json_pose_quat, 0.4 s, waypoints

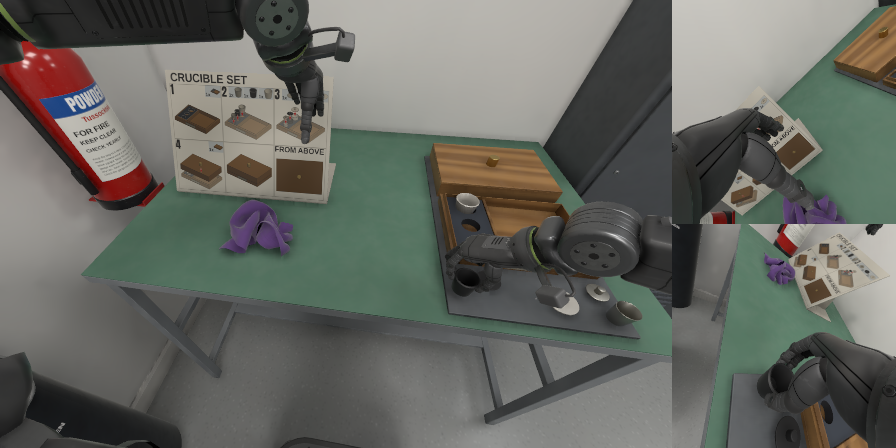R 432 -179 58, 0 0 -100, 57 82 0, 34, tips 13 13 105, 20 59 106, 6 60 105, -8 34 49, -18 34 44. L 556 117 270, 0 0 -100, -100 0 0, 81, tips 13 10 103, 18 -89 104, 3 -90 105, -11 -90 102, -24 -88 86. Base. Camera 133 11 474, 69 11 -72, 15 -99 0
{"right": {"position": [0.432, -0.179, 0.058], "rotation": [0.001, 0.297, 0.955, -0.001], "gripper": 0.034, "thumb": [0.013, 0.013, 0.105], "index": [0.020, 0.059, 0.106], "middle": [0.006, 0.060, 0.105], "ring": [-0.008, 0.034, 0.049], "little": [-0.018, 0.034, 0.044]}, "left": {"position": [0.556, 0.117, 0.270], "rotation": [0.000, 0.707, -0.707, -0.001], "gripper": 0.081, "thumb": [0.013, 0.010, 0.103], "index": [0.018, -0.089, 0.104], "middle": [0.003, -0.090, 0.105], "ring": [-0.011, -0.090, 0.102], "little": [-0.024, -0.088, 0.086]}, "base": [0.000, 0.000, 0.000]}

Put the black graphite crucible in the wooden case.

{"right": {"position": [0.479, -0.191, 0.101], "rotation": [0.000, 0.286, 0.958, -0.001], "gripper": 0.019, "thumb": [0.014, 0.029, 0.102], "index": [0.019, 0.053, 0.104], "middle": [0.005, 0.052, 0.103], "ring": [-0.009, 0.035, 0.047], "little": [-0.018, 0.035, 0.044]}}
